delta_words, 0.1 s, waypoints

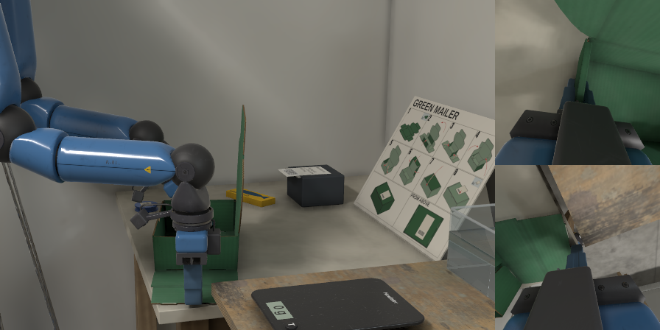R -89 509 1184, 0 100 0, 3 0 -100, 0. L -90 504 1578, 55 83 2, 3 0 -100, 13. Base. Camera 1379, 0 23 97, 100 0 0

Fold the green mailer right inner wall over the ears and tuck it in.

R left 1 down 11 away 4 tipright 1 L down 12 tipright 1 close 10 B500500500
